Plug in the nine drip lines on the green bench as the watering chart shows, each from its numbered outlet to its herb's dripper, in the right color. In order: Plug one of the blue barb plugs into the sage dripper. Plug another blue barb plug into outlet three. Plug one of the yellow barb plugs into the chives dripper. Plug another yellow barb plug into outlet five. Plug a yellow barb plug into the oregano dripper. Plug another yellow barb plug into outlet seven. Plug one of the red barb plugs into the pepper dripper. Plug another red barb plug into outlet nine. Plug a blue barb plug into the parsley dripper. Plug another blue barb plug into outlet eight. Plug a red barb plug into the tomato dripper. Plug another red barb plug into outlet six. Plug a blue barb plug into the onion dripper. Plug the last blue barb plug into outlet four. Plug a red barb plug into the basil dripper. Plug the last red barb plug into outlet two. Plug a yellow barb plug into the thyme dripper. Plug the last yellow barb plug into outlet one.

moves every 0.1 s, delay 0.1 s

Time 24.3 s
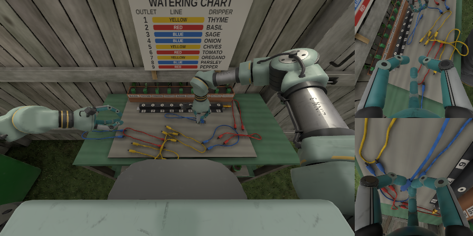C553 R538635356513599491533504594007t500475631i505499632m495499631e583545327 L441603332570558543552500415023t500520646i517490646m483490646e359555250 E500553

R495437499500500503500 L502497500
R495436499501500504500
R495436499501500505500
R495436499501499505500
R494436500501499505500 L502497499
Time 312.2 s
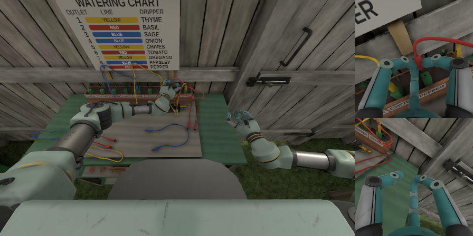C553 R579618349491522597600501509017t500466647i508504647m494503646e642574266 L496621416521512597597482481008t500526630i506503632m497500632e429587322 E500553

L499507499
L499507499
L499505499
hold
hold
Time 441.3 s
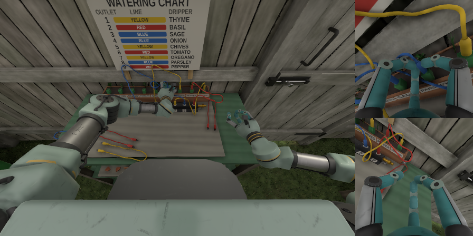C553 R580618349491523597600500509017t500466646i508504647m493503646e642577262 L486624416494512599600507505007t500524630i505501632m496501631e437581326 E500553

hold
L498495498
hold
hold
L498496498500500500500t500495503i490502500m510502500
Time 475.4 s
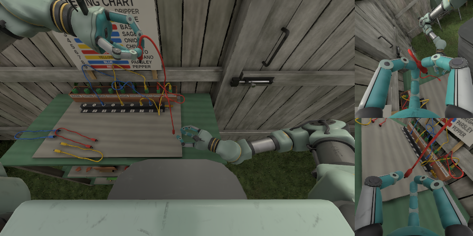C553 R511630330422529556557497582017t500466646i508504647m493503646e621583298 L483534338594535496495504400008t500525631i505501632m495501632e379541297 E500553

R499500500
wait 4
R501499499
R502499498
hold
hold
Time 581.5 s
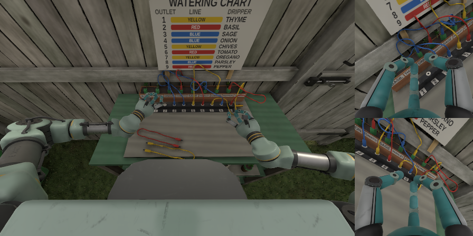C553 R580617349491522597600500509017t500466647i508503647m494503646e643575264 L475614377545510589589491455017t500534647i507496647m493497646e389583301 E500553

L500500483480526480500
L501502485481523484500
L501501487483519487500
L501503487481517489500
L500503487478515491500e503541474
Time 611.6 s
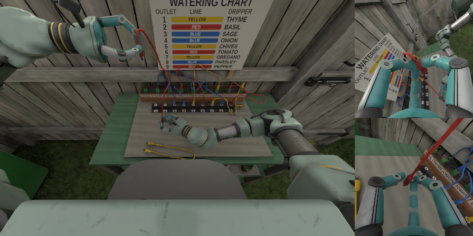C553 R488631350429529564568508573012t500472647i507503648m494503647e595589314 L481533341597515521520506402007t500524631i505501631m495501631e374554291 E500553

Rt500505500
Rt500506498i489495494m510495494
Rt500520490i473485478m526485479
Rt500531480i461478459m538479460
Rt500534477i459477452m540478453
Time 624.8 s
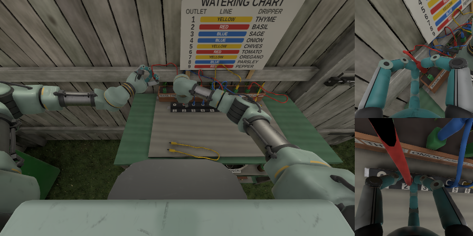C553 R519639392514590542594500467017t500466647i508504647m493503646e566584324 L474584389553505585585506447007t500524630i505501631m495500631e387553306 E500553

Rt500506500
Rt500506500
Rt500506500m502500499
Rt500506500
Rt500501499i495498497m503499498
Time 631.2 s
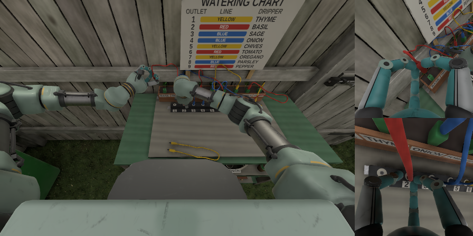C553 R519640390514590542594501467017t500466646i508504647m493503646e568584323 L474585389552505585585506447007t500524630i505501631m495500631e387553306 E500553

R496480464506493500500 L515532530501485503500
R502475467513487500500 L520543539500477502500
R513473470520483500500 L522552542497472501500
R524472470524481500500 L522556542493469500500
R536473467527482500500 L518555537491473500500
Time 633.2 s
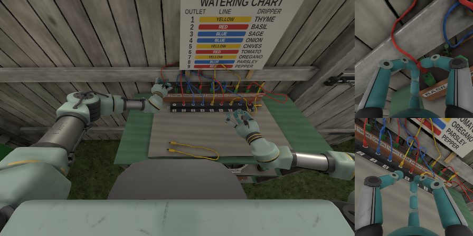C553 R580618349491522597600501509017t500466646i508504647m494503646e642576264 L481619416509515598599506490007t500524630i505501631m495500631e423577324 E500553

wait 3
L499498499
L498498499
R498498500 L497498500
hold
hold
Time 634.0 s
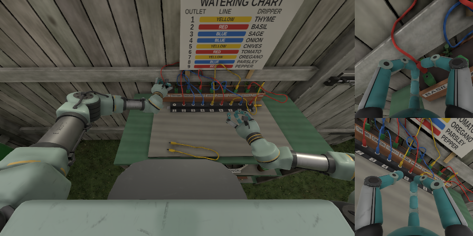C553 R580618349491522597600500509017t500466646i508504647m494503646e642575264 L481619416509515598599506490007t500524630i505501631m495500631e423576324 E500553

hold
hold
L498502497
L497505496
L496507497
L496507499
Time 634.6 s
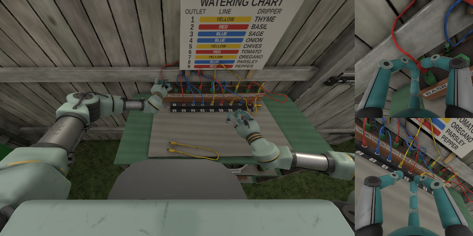C553 R580618349491522597600500509017t500466646i508504647m494503646e642576264 L481619416509515598599506490007t500524630i505501631m495500631e423577324 E500553

L497507500
L499507500
hold
hold
hold
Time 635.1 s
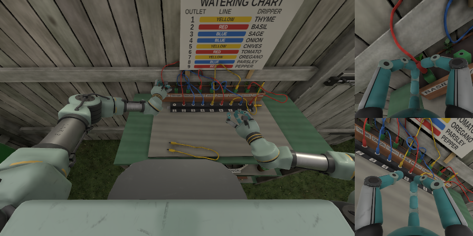C553 R580618349491522597600500509017t500466646i508504647m494503646e642576264 L480622416509515598599506490007t500524630i505501631m495500631e423579324 E500553

hold
L499500499
hold
L499500498
L499502498
hold
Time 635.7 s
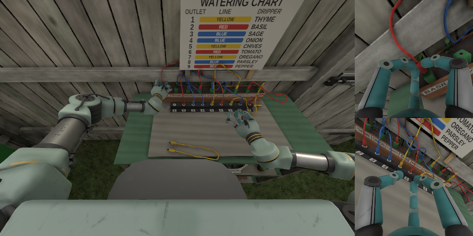C553 R580618349491522597600500509017t500466646i508504647m494503646e642576264 L480622416509515598599506490007t500524630i505501631m495500631e424579324 E500553

L499503498
hold
L498504499
L499504499
hold
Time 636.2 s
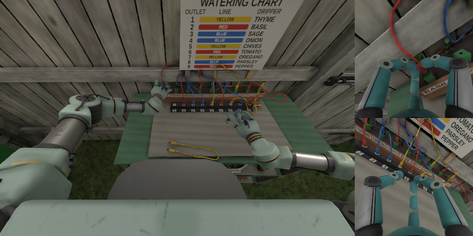C553 R580618349491522597600500509017t500466646i508504647m494503646e642576264 L480622416509515598599506490007t500524630i505501631m495500631e424579324 E500553

hold
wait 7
L500503498
L500504498
L499504498
hold
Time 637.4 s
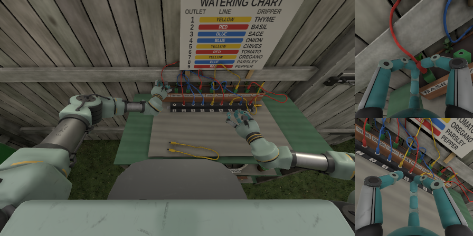C553 R580618349491522597600500509017t500466646i508504647m494503646e642576265 L480623416509515598599506490007t500524630i505501631m496500631e424579324 E500553

L499503499
hold
hold
hold
L499505498
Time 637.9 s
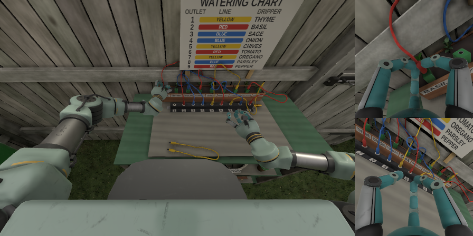C553 R580618349491522597600500509017t500466646i508504647m494503646e642576265 L480623416509515598599506490007t500524630i505501632m495500631e424579324 E500553

L498507498500500501500
L498509498
L498511498
L498512498500500500500m523510475
L498513498
hold
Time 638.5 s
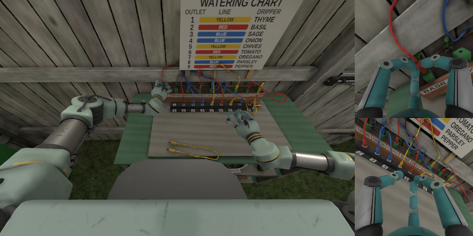C553 R580618349491522597600500509017t500466646i508504647m494503646e642576265 L480624417509514599599506490007t500524630i506501632m496501631e424580324 E500553

L497512499t500487493
L498509500
hold
L499507498
hold
hold
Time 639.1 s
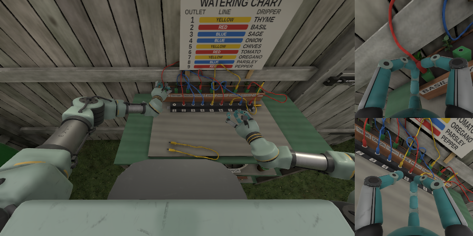C553 R580618350491522597600500509017t500466646i508504647m494503646e642576265 L480625417509514599599506490007t500524630i506501632m496501631e425581324 E500553

L498505498
L498503498
L498501498
L498501498499500501500
hold
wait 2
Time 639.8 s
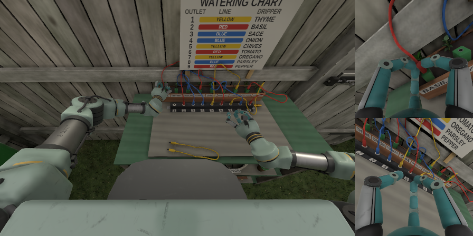C553 R580618349491522597600500509017t500466646i508504647m494503646e642576264 L480625416510515598599506489007t500524630i506501632m496501631e424581323 E500553

L499498498
L499495498
hold
hold
hold
hold
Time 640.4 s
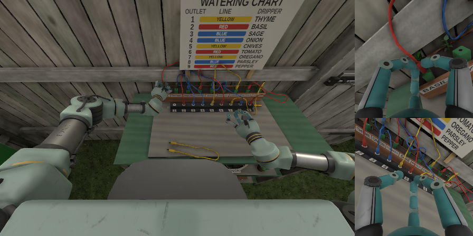C553 R580618349491522597600500509017t500466646i508504647m494503646e642576264 L480624416509515598599506489007t500524630i505501632m495501631e424580323 E500553

Lt500498509i491501501m509502501
hold
Li492501501m508502501
L498498501t500497503i494500502m506501502
Lt500497501i495499502m505500502
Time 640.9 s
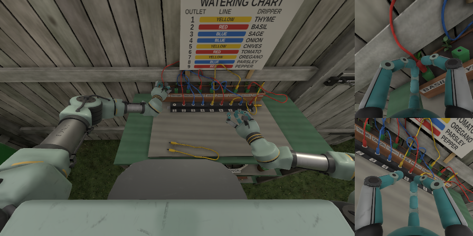C553 R580618349491522597600500509017t500466646i508504647m494503646e642576264 L480623416510515598599507489009t500525640i506500638m495500638e424580323 E500553

Li496499503m504500503
Li498498503m502499503
Li500498503m500498503
Li500498503
Lm501499501
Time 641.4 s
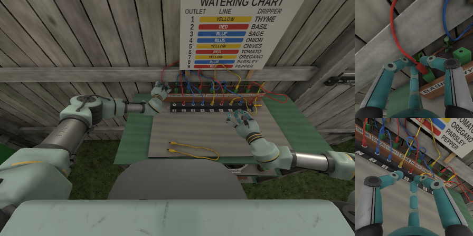C553 R580618349491522597600500509017t500466646i508504647m494503646e642576264 L480624416509515598599507489009t500523641i507497645m494498645e424580323 E500553

hold
hold
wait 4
Lt500509506
Lt500515507
Lt500516507
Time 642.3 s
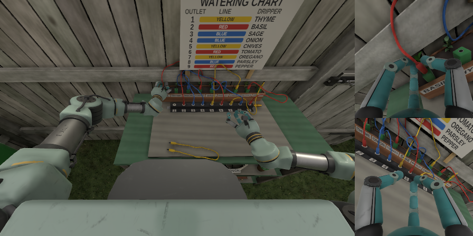C553 R580618349491522597600500509017t500466646i508504647m494503646e642576264 L480624416509515598599507490013t500528644i508496647m494497646e424580323 E500553

Lt500506502
Lt500499499
Lt500496498
hold
Lt500498499
Lt500499500
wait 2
L497498488
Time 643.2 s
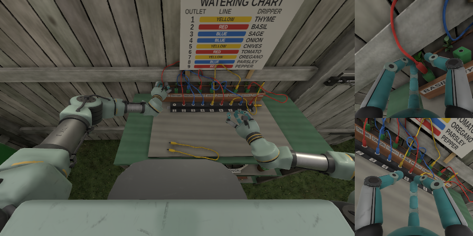C553 R580618349491522597600500509017t500466646i508504647m494503646e642576264 L480624416509515598599507490018t500534647i508496647m494497646e424580323 E500553

L496496477
L494492463
L494487454
L494485449
L495485448e474501488
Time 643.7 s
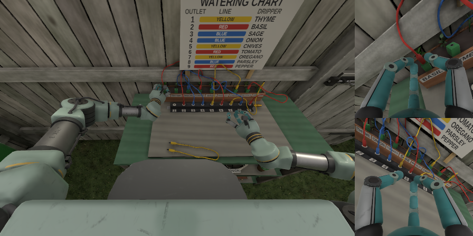C553 R580618349491522597600500509017t500466646i508504647m494503646e642576264 L479622405509515598599506489018t500534647i508496647m494497646e418580321 E500553

L495486448
L495486448
L495486448
L495486450499501498500
L496488457493505489500
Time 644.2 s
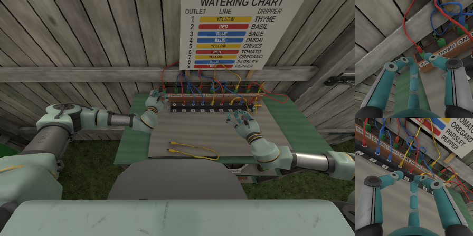C553 R580618349491522597600500509017t500466646i508504647m494503646e642575264 L477617386510515598599506489018t500534647i508496647m494497646e408582316 E500553

L498491466486510478500
L500493473480515469500
L502494476478518464500
L503496477478521463500
L504497477480523463500
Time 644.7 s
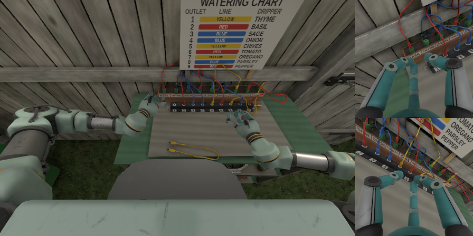C553 R580618349491522597600500509017t500466646i508504647m494503646e642576264 L478614374531528591593473477018t500534647i508496647m494496646e395577309 E500553

L504499477484524466500
L505500477487525469500
L505502478491524474500
L504504480495523479500
L503506483498521485500
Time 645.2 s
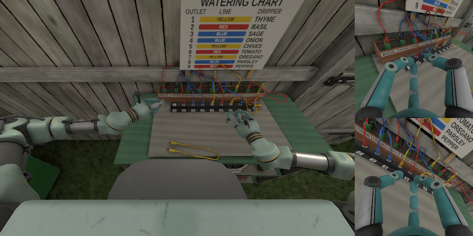C553 R580618349491522597600500509017t500466646i508504647m494503646e642576264 L481614366567523570563432462018t500534647i508496647m494496646e382576297 E500553

L502507485500518490500
L502507487502516494500
L502506488504515496500
L502507487507517499500
L502508486510520502500
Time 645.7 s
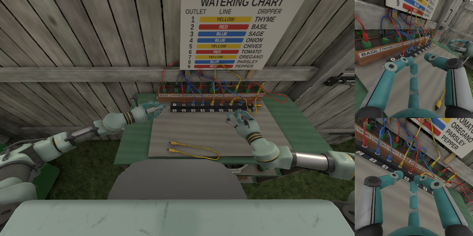C553 R580618349491522597600500509017t500466646i508504647m494503646e642576264 L483616360584514552544426449018t500534647i508496647m494496646e382594283 E500553

L504509484514525507500
L506509482519529513500
L507509482522531520500
L507509483523531526500
L507509484523530530500
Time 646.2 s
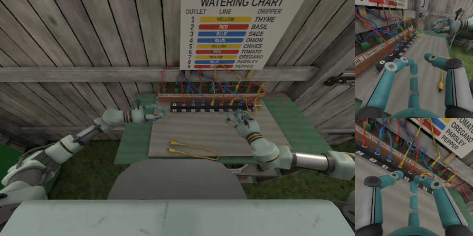C553 R580618349491522597600500509017t500466646i508504647m494503646e642576264 L485620353595518525531446422018t500534647i508496647m494496646e387604281 E500553

L507509485523528533500
L507509485523526535500
L507508486523525537500
L507508486522523538500
L508507487520522539500
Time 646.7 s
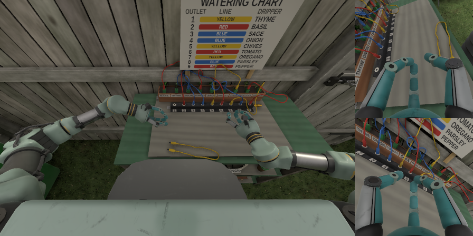C553 R580618349491522597600500509017t500466646i508504647m494503646e642576264 L488625347584554503514484402018t500534647i508496647m494497646e388590295 E500553

L510507487519521540500
L511507487519520541500
L512506486518519542500
L514506484517517543500
L516506483515515544500
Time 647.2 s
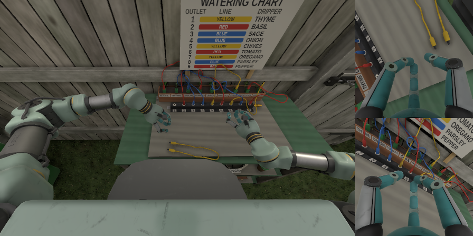C553 R580618349491522597600500509017t500466646i508504647m494503646e642576264 L491630342546589503488509401018t500534647i508496647m494497646e397574312 E500553

L519506481513512544500
L523506478507507542500
L526505475501500538500
L528503474493491528500
L526502476488484518500
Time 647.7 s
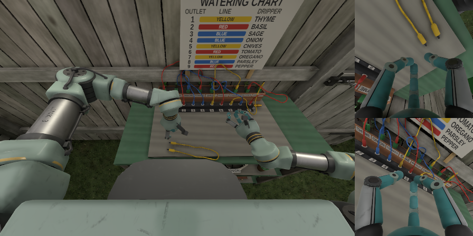C553 R580618349491522597600500509017t500466646i508504647m494503646e642576264 L498633334494599510470508405018t500534647i508496647m494497646e429558329 E500553

L515505483489485509500
L502510491
L494511497
R498498499 L493510499
L495505500
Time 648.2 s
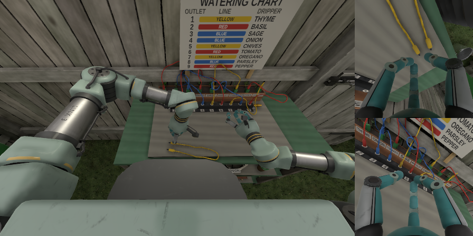C553 R579618349491522597600500509017t500466646i508504647m494503646e642576264 L502636329482598498484495401018t500534647i508496647m494497646e445558331 E500553

Le498508499
hold
hold
hold
hold
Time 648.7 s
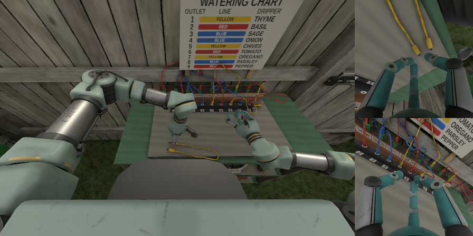C553 R579618349491522597600500509017t500466646i508504647m494503646e642576264 L501638329482598498484495401018t500534647i508496647m494497646e443561331 E500553

L500513499500501500500
L500526499500502499500
L500532499500503499500
L499529499
L499522499
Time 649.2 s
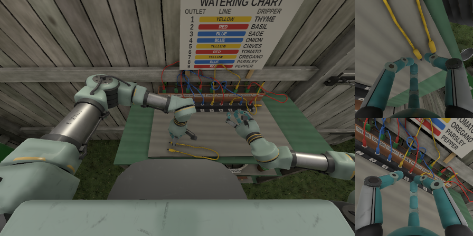C553 R579618349491522597600500509017t500466646i508504647m494503646e642576264 L501645329483598498482495402018t500534647i508496647m494497646e444565331 E500553

L499515499
L500509504
L501504509
L501504509
L501505505
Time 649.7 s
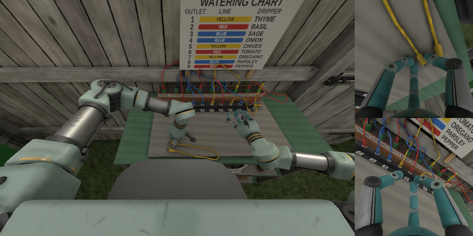C553 R579618349491522597600500509017t500466646i508504647m494503646e642576264 L501650331483599498482495402018t500534647i508496647m494497646e445569330 E500553

L500505502
L499504500
L499502499
Li499499500
Li499498500
Li499497500
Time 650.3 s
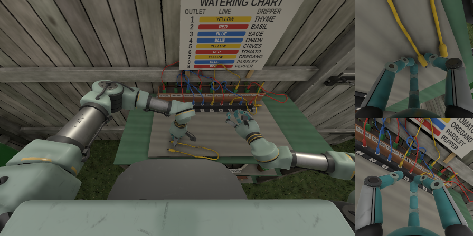C553 R579618349491522597600500509017t500466646i508504647m494503646e642576264 L502651332483599498481495402017t500534647i507497646m493497646e445569330 E500553

Li499496501
Li500495501
L498502499t500506495i497500492m503501490
L498504499t500505494i497502486m503501486
L498507499m503501488
L499507499t500499495i497501492
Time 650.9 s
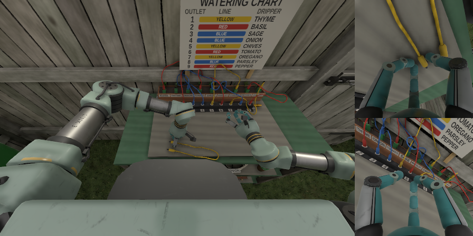C553 R579618349491522597600500509017t500466646i508504647m494503646e642576264 L502652332483599498482495402018t500538643i506497641m494498640e445570330 E500553

L499507499t500496494
L500505499
L499505500t500496496
Lt500495496
Lt500494497
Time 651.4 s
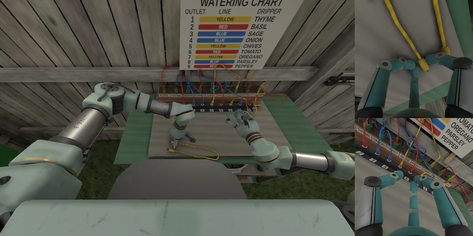C553 R579618349491522597600500509017t500466646i508504647m494503646e642576265 L502655332483599498482495402016t500535635i506498634m494498634e446572330 E500553

hold
hold
hold
hold
hold
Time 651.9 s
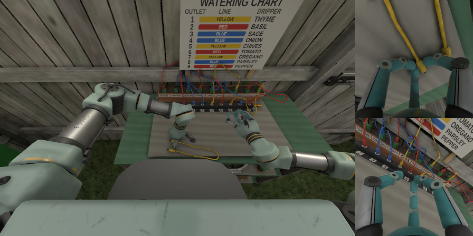C553 R579618349491522597600500509017t500466646i508504647m494503646e642576265 L502655332483599498482495402012t500529632i506499633m494499633e446572330 E500553

Li493502495m507502495
Lt500492497i483507486m516507486
Lt500484492i476512475m524511475
Lt500483491i475511473m525511474
L499499498
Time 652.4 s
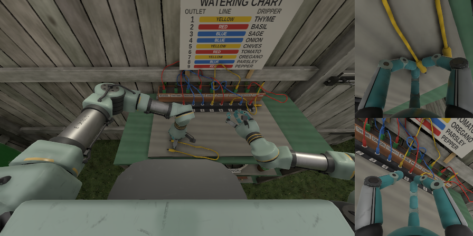C553 R579618349491522597600500509017t500466646i508504647m494503646e642576264 L502655332483599498482495402008t500526631i505501632m495501632e446572329 E500553

Lt500490495i479508479m521509480
Lt500493497i481507483m519507484
hold
hold
L497493500504503493500
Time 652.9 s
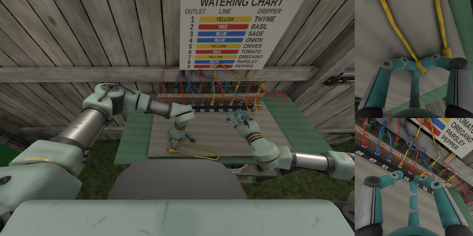C553 R579618349491522597600500509017t500466646i508504647m494503646e642576264 L502655332483599498482495402008t500525631i505501632m495501632e446572329 E500553

L495486501508506486500
L492476502513510475500
L489469503517513468500t500492496e418504482
L487463504518516462500t500491496i480508482m520508482
L486459505519517460500t500489494i478509478m522509478
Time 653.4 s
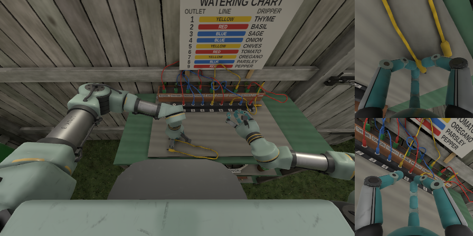C553 R579618349491522597600500509017t500466646i508504647m494503646e642576264 L500650333503600509474510404008t500525631i505501632m495501632e431571328 E500553

L485453507518519459500t500487493i476510475m524510476
L483448508516519460500t500486492i475510474m525511474
L481441509512517463500
L480434510507513467500
L480427512499506474500
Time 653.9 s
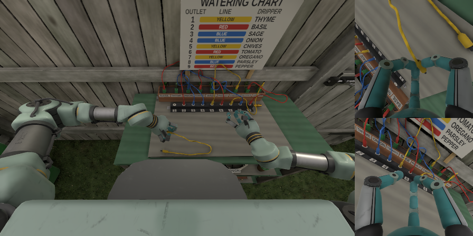C553 R580618349491522597600500509017t500466646i508504647m494503646e642576264 L497633336555581521467544417007t500525631i505501632m495501632e397574311 E500553

L482422512491499480500
L484420511483492485500
L486420507476487486500
L486420504473484484500
L486420502471483480500t500489494i477509477m523510477
